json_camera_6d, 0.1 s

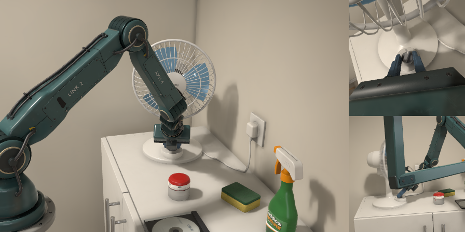R -7 94 1334, 0 40 92, 100 3 -2, 30. Camera 1426, 3 -93 -36
{"arm": {"position": [-0.007, 0.094, 1.334], "rotation": [0.039, -0.916, 0.400, 0.999, 0.035, -0.019], "gripper": 0.030}}

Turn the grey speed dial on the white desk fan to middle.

{"arm": {"position": [-0.008, 0.094, 1.333], "rotation": [0.160, -0.904, 0.396, 0.979, 0.094, -0.182], "gripper": 0.018}}
